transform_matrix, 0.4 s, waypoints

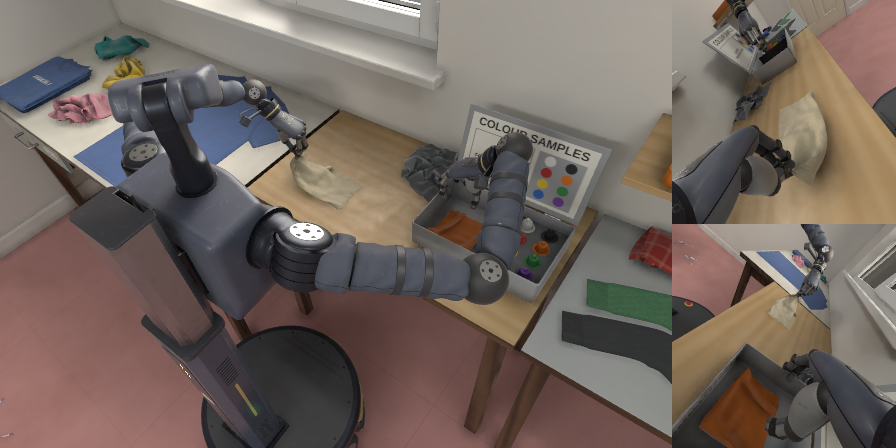R 533 -311 128, 0 0 -100, 5 100 0, 59, tips 15 10 125, 24 84 126, 6 84 125, -10 40 66, -21 39 59. L 499 225 74, 0 0 -100, -28 96 0, 0, tips 16 -51 120, 24 -54 125, 5 -46 120, -10 -43 56, -22 -42 51. Base. Camera -259 -649 1006, 47 47 -75, 61 -79 -11
right matrix: -0.999 0.046 0.001 0.533 0.046 0.999 -0.004 -0.311 -0.001 -0.004 -1.000 0.128; gripper: 0.059; thumb: 0.015 0.010 0.125; index: 0.024 0.084 0.126; middle: 0.006 0.084 0.125; ring: -0.010 0.040 0.066; little: -0.021 0.039 0.059
left matrix: -0.961 -0.277 -0.003 0.499 -0.277 0.961 0.001 0.225 0.002 0.002 -1.000 0.074; gripper: 0.000; thumb: 0.016 -0.051 0.120; index: 0.024 -0.054 0.125; middle: 0.005 -0.046 0.120; ring: -0.010 -0.043 0.056; little: -0.022 -0.042 0.051
base: 0.000 0.000 0.000

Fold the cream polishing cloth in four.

right index: 0.024 0.082 0.126; middle: 0.006 0.084 0.126
left matrix: -0.959 -0.282 -0.004 0.508 -0.282 0.959 -0.006 0.229 0.006 -0.004 -1.000 0.072; thumb: 0.019 -0.064 0.113; index: 0.021 -0.041 0.119; middle: 0.005 -0.044 0.119; ring: -0.010 -0.042 0.056; little: -0.021 -0.041 0.052
